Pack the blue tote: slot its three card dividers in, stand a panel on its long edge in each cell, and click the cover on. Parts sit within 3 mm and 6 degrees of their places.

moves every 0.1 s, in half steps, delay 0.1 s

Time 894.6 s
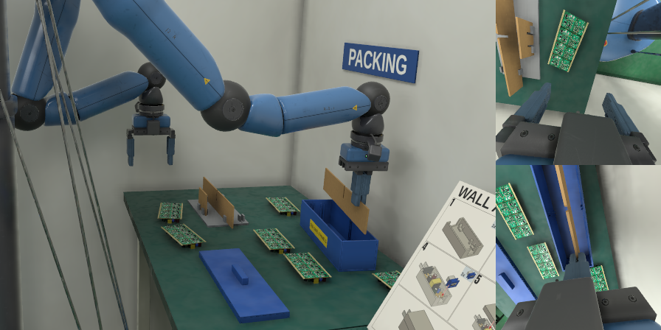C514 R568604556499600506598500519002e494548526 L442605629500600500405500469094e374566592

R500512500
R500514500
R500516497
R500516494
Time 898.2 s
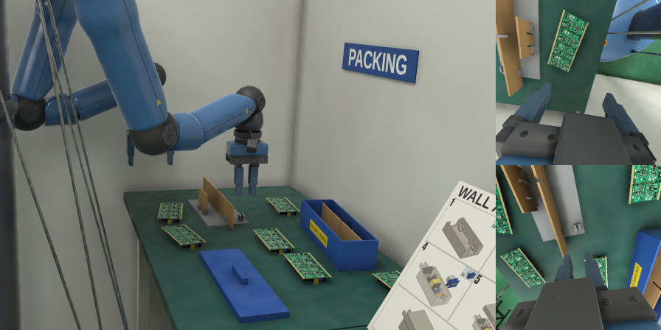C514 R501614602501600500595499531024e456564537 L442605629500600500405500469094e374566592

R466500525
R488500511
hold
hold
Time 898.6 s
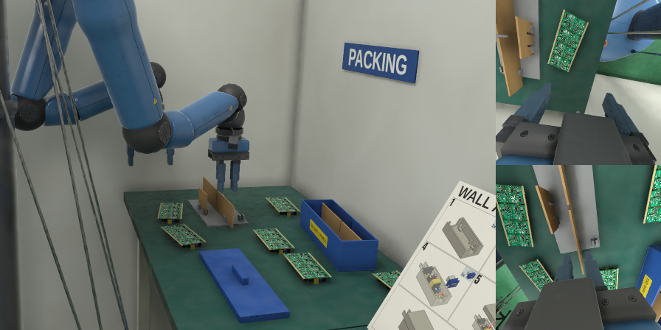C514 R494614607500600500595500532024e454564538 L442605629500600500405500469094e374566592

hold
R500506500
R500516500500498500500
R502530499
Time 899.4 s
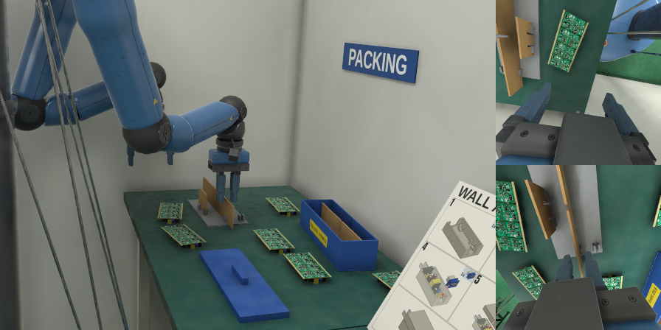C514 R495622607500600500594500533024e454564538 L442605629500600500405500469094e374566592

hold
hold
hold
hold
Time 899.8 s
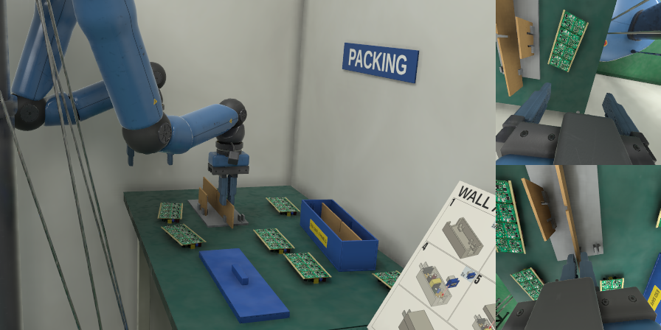C514 R495623607500600500594500533003e454564538 L442605629500600500405500469094e374566592

R500498500
R500490500
R500476500
R505446496
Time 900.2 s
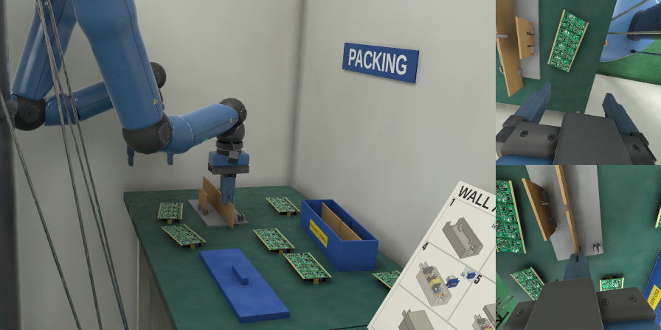C514 R495621607500600500594500533002e454564538 L442605629500600500405500469094e374566592

R514422488
R539422469500502500500
R564438449501504502500
R587464432501506502500
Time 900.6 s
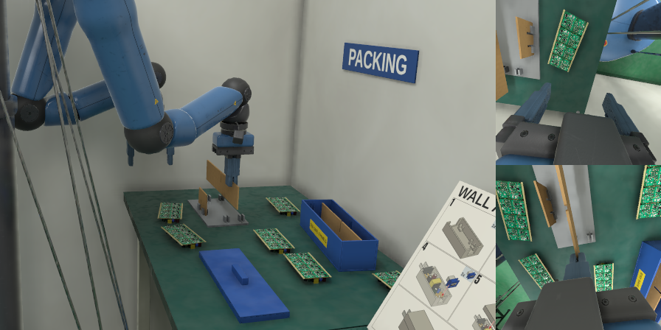C514 R501606602500600501595500532002e458564536 L442605629500600500405500469094e374566592

R600486423501506502500
R604498419501506502500
R603500417502506499500
R602500419502506499500
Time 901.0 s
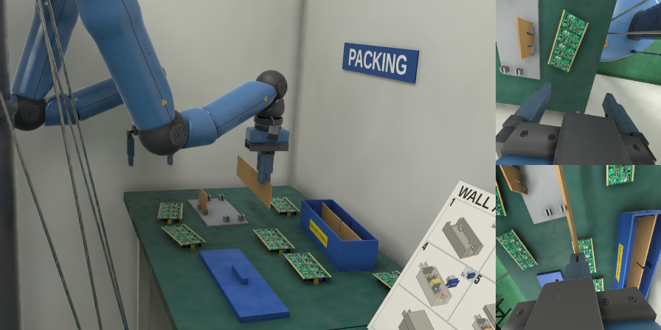C514 R522603585498600503596501528002e466563531 L442605629500600500405500469094e374566592

R602500419502506499500
R604500419503506500500
R603500420503506500500
R596500424502506499500
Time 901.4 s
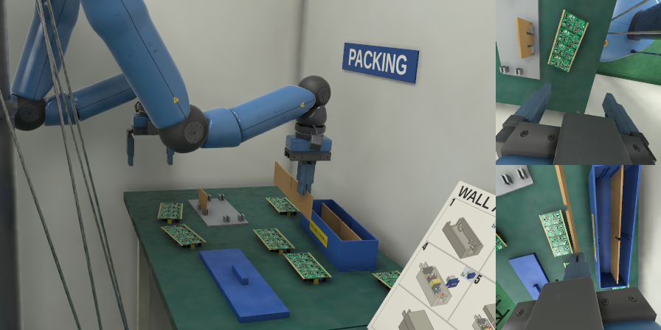C514 R545603567498600505597501523002e479558527 L442605629500600500405500469094e374566592

R584500435502506499500
R555498457
R528498478
R509500492
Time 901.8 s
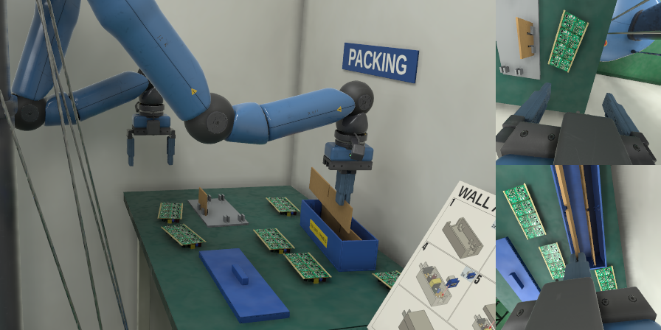C514 R561603555498600506598501520002e487553524 L442605629500600500405500469094e374566592

R502498499
hold
hold
R500502500
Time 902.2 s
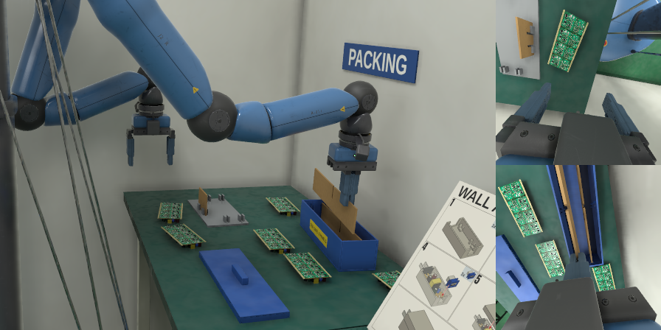C514 R561603555499600506598500520002e487553524 L442605629500600500405500469094e374566592

hold
R500506500502500499500
R498510501
R498512501
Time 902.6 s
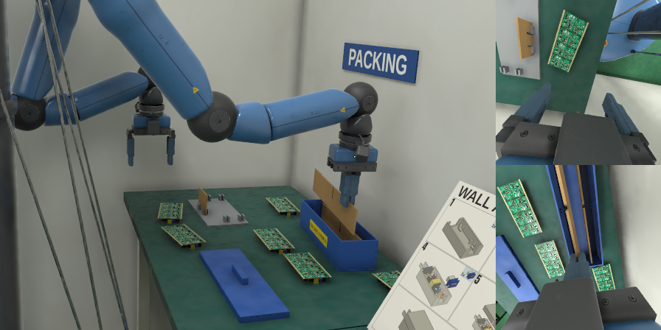C514 R561604555499600506598500520002e487554524 L442605629500600500405500469094e374566592

R500514500
R502516496
R500516494
R500516497
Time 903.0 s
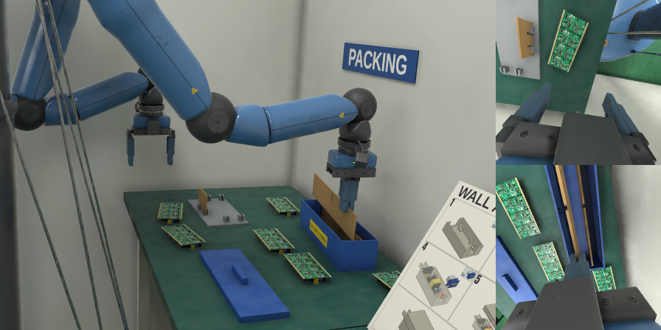C514 R562608554499600507598500520002e487554523 L442605629500600500405500469094e374566592

R500518500499500498500
R498522501494500500500
R498526504493500498500
R501530504493500498500
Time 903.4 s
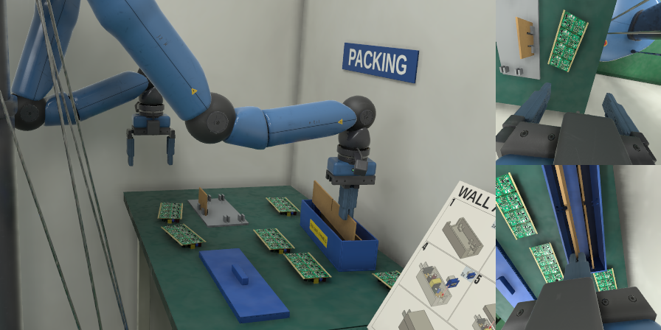C514 R561612554499600504598500520002e487554524 L442605629500600500405500469094e374566592

R500536503494500500500
R498536501
R498532501499500498500
R500526500
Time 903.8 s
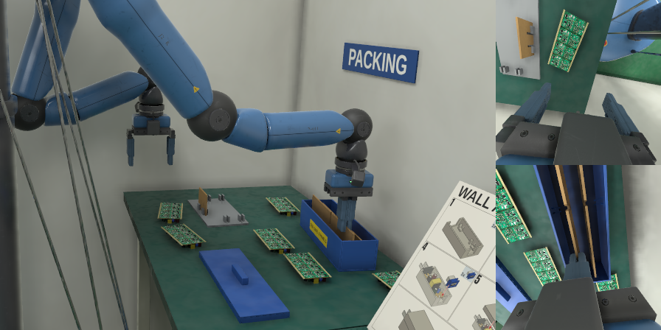C514 R561620555500600501598500520002e487553525 L442605629500600500405500469094e374566592

R500518500500500500512
R500508500
hold
hold
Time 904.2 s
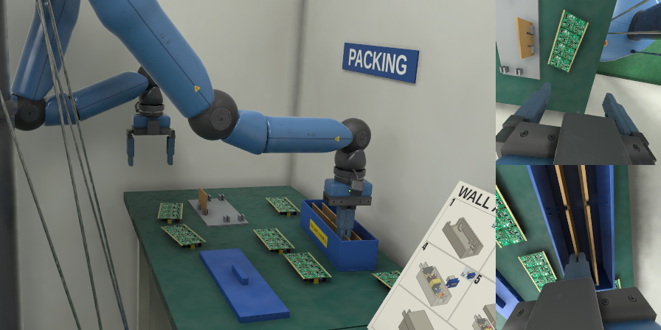C514 R561624555500600501598500520004e488553526 L442605629500600500405500469094e374566592

hold
hold
hold
R500492500
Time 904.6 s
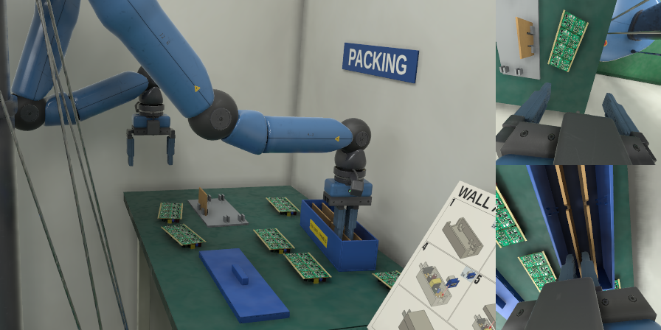C514 R561623555500600501598500520014e488553526 L442605629500600500405500469094e374566592

R498482501
R497466503
R491454505500500500510
R473462521
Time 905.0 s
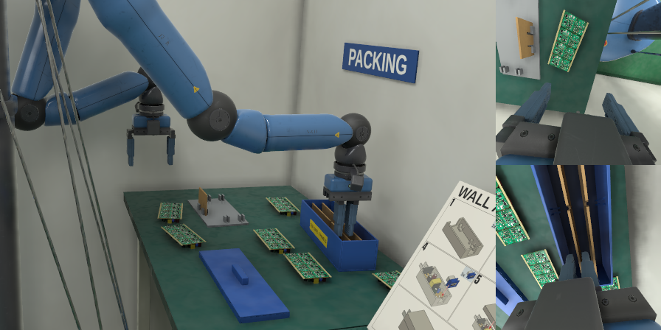C514 R561618555500600501598500520014e486554525 L442605629500600500405500469094e374566592

R449480542500498500500
R425494563500496500500
R409498578500496500500
R400498583498496501500
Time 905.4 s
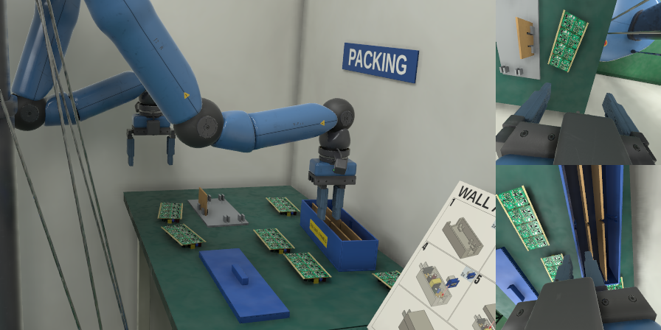C514 R548614566501600501598499522024e476559528 L442605629500600500405500469094e374566592

R398500584498494501500
R399500586501494502500
R401500584501496502500
R398500584501496502500
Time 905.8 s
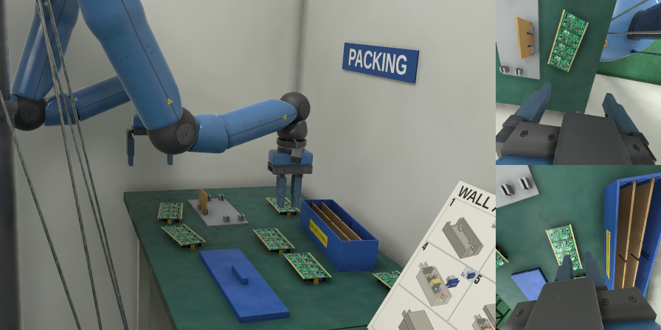C514 R526614584501600500597499525024e465563532 L442605629500600500405500469094e374566592

R398500584501496502500
R398500584500496500500
R401500584500494500500
R401500584500494503500
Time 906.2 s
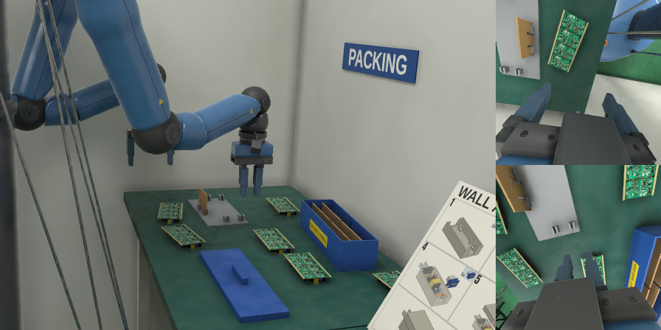C514 R503614603501600500596499528024e457563538 L442605629500600500405500469094e374566592

R402500583500496503500
R412498575501496502500
R425498563
R453498541
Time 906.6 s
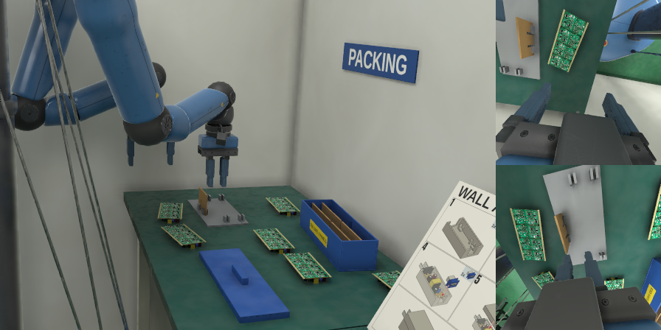C514 R483614620500600500595500532024e452560547 L442605629500600500405500469094e374566592

R479500518500498500500
R494500505
hold
hold
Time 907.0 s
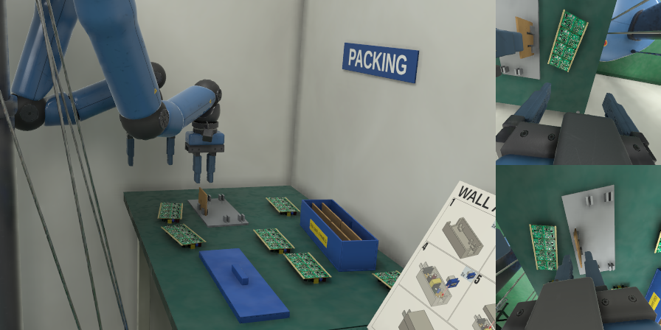C514 R478614624500600500595500533024e451559549 L442605629500600500405500469094e374566592

hold
R500504500
R500512500
R500526497
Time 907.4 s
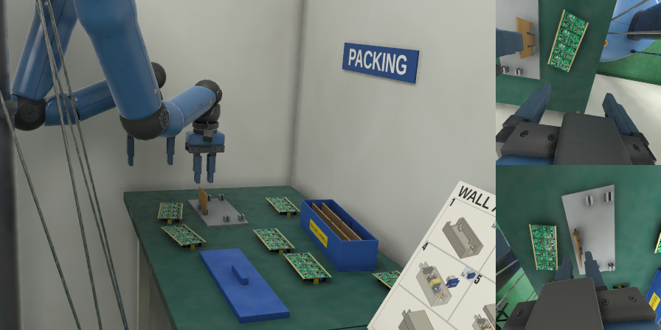C514 R478615624500600500595500533024e451559549 L442605629500600500405500469094e374566592

R500534497
R500528500
R500516500500500500476
R500506500
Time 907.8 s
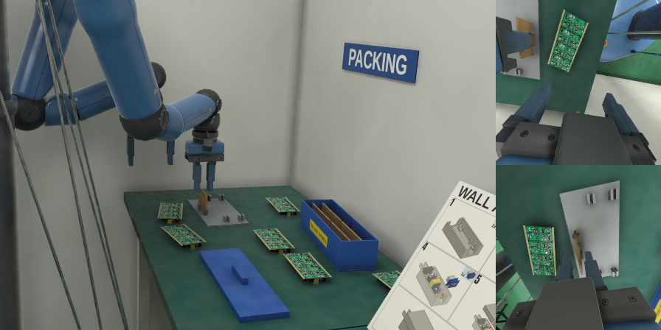C514 R478621624500600500595500533024e451559549 L442605629500600500405500469094e374566592

R500502500
R500500500
hold
hold
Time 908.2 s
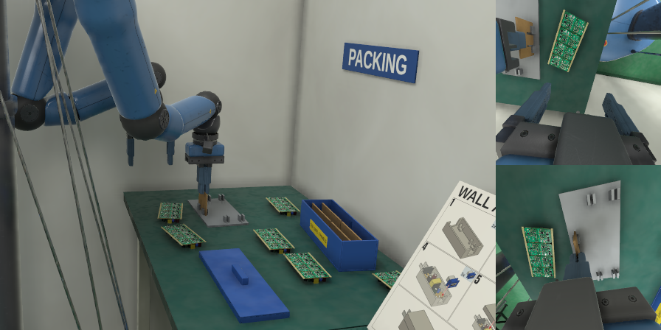C514 R478621624500600500595500533002e451559549 L442605629500600500405500469094e374566592

R500498500
R500490500
R500476500
R505446496500504500500
R515422490502510499500 L502498493
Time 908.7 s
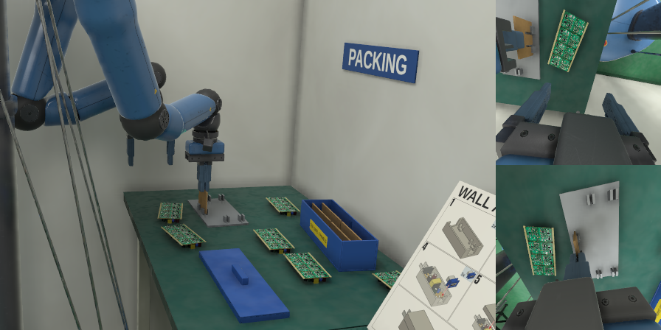C514 R478617624500600500595500532002e451560549 L442605629500600500405500469094e374566592

R543422476503526500500 L513498473500496500500
R571438459503542500500 L526500448500494500500
R590464448503554497500 L540500425500494500500
R599486443503558497500 L547500408500492500500
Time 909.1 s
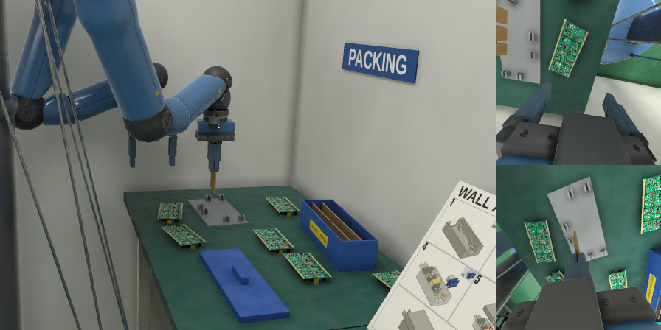C514 R490602617501600502600499509002e456560545 L446605621500600500406500466094e372567601

R605498437505562496500 L554500394500490500500
R611500435505568496500 L557502386497488500486
R614500432505570496500 L560514383497488500500
R614498432505568496500 L562530382499488498500
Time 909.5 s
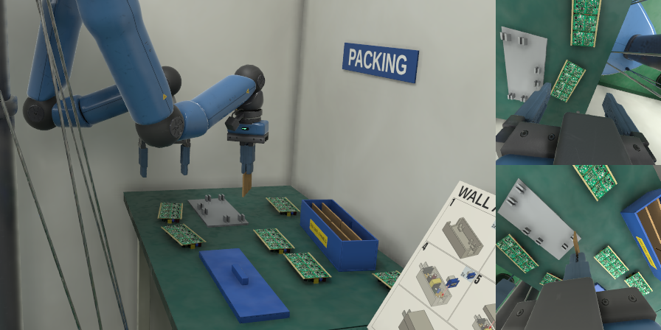C514 R513602603504600504592498460002e464561539 L458606598500600500409500459094e385570612

R614500432505568496500 L557546386499490498500
R614500432506568495500 L552556396497490500500
R614498432506568495500 L539546423497492500500
R611498432505568496500 L523528456
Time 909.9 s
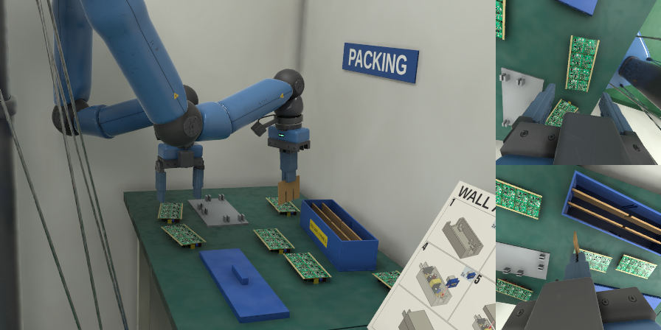C514 R538602588509599505559498420002e474558535 L469616575500600501412500452080e400572609

R596498442505558496500 L510512481
R575498455502546496500
R546498473500528497500
R518498490502512499500
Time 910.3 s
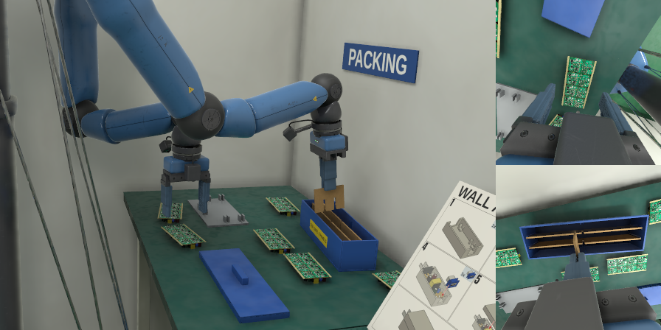C514 R558602577513599503522500403002e483553534 L471619571500600500412500452080e402572608

R503498497 L500500500
hold
R500500500
hold
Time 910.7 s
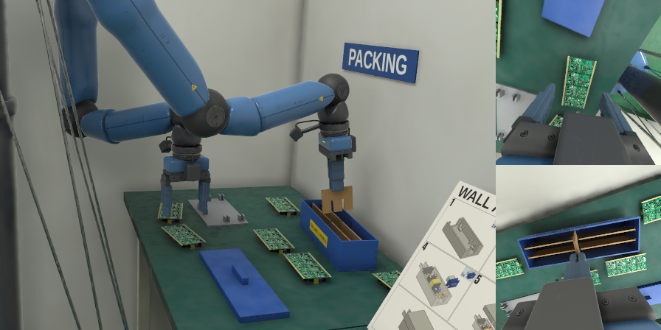C514 R559602576513599503520500402002e483553534 L471619571500600500412500452080e402572608

hold
L500504500
R500502500498500501500 L500510500
R500506500 L500526500
R500510500498500501500 L500548500
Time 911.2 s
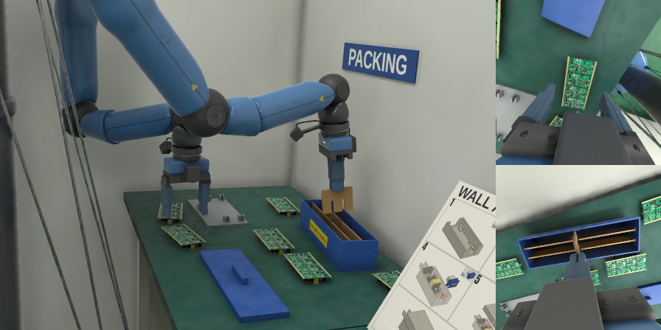C514 R559602576513599502520500402002e484553534 L472620571500600500412500452080e401572608

R500512500 L500558500500498500500
R500512500 L500560500
R497510500 L500546500500500500500
R493510498 L498526501
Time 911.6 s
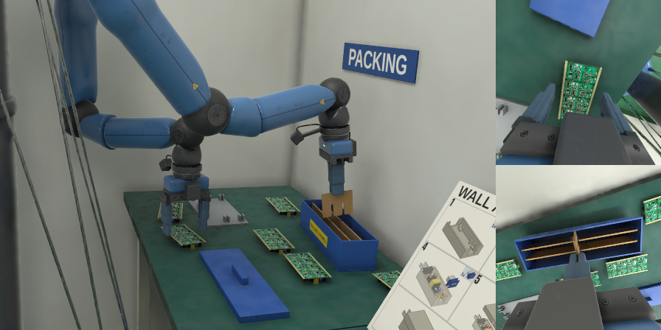C514 R559605576512599502520499402002e484553534 L472633571500600500413500451080e401572608

R496510498500500503500
R502510499498500507500 L500502500
R506514500498500513500
R507520502498500515500 L500500500
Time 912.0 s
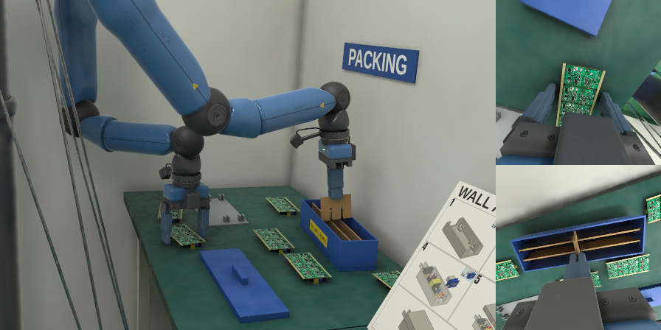C514 R559607576509600501520499402002e486551535 L472635571500600500413500451080e401572608

R507522502498500515500
R504526502496500511500
R503528500500500506500
R501530502
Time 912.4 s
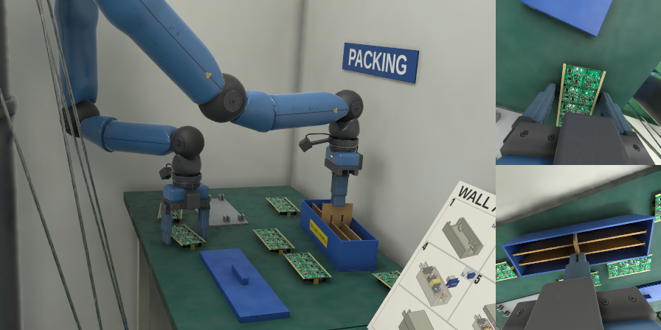C514 R560613576499600499520499402002e492544538 L472635571500600500413500451080e401572608

R500530500500500500500
R500526500
R500522500
R500514500500500500514 L500500500500500500476
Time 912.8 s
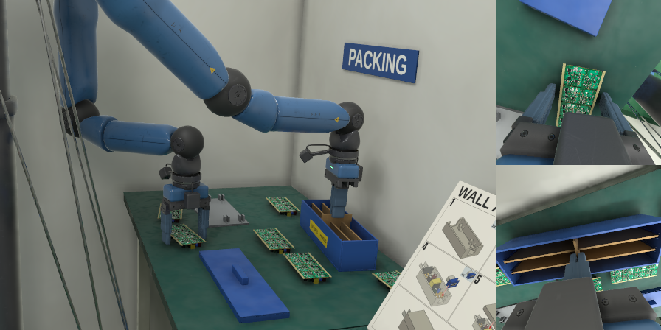C514 R561619576498600499520499402002e494542538 L472635571500600500413500451080e401572608

R500506500
R500502500
hold
hold
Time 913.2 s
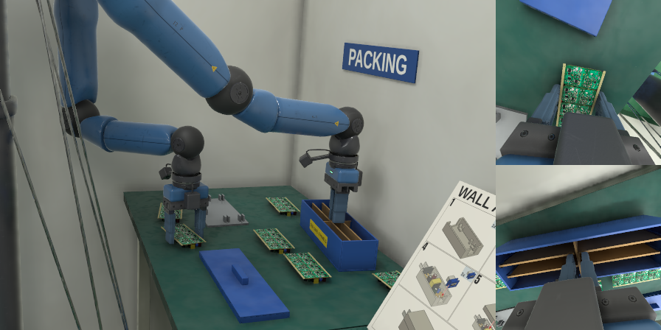C514 R561621576498600499520499402016e494542539 L472635571500600500413500451060e401572608

hold
L500498500
R500492500 L500492500
R500480500500500500508 L500482500
R497452503500494500500 L511456509506498495500
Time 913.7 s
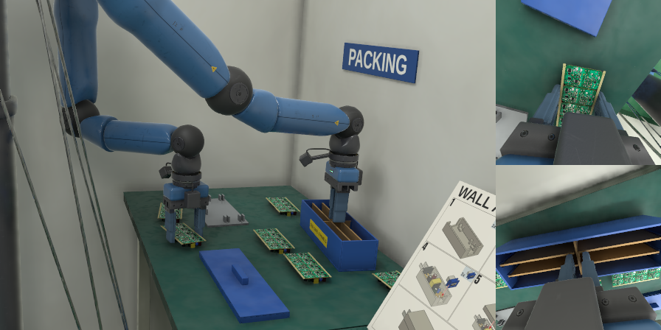C514 R561619576498600499520499402016e494543538 L472633571500600500413500451060e401572608

R494424508500486500500 L525426523514496485500
R486408520500464500500 L555416548529490469500
R478408533500440500500 L585426572544484453500
R472432544501422502500 L605448589555480444500
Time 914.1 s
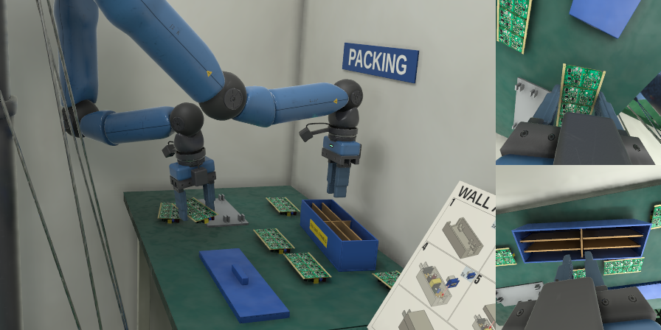C514 R558600581499600499545499411024e490545539 L483617581521596521420529448060e402572608

R470464548501412502500 L613470598561478439500
R468486549500408500500 L614480600562478435500
R468496549500410500500 L611482597562478435500
R470500545500418500500 L599482586556482440500
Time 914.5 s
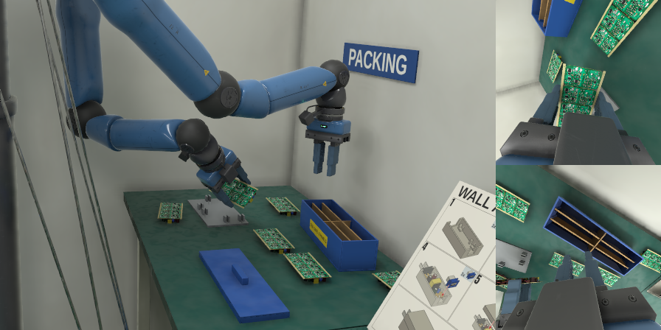C514 R551595591500600499591500459024e488545544 L508612603550558564454580462060e409572604

R475500541501426502500 L585482572550486448500
R476500537501432502500 L572484564544486453500
R475500538500428500500 L563488554538488461500
R472500544500420500500 L552490545532490467500
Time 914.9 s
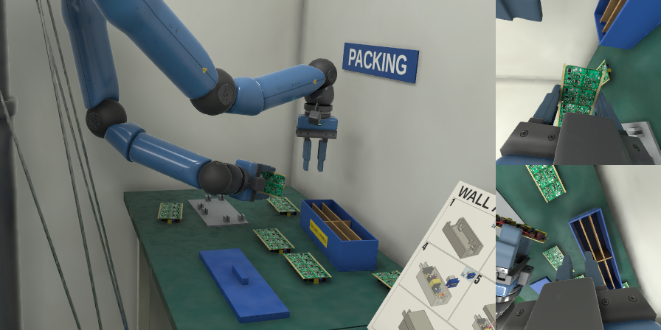C514 R545596600500600499599501513024e485544548 L524609617555514583489599490060e424569598

R471498546500416500500 L534492529521494479500
R470498548501412502500 L515496514509498492500
R470498545503418500500 L503500503
R472498538502430499500
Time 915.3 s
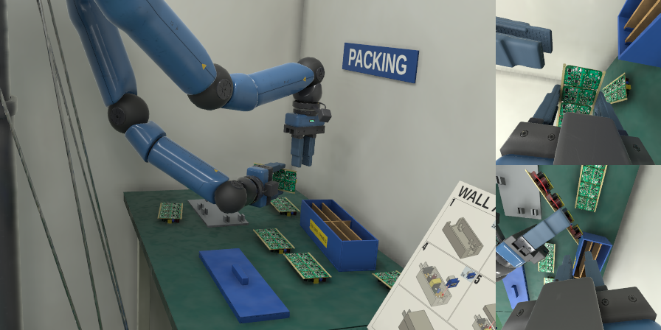C514 R539595610500600500571501570024e483542553 L529608622553500585499600500060e433566596

R481498524500452500500
R492500512500476500500
L500500500502500499500
R500500500501498502500
